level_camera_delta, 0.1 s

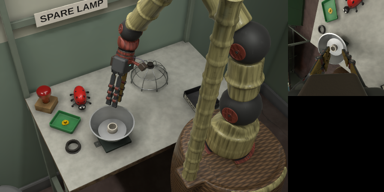R -65 1074 970, -18 91 -37, 44 41 80, 45. Camera 1241, 3 74 68, 100 -4 0

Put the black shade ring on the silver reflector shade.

R455497468510494494533
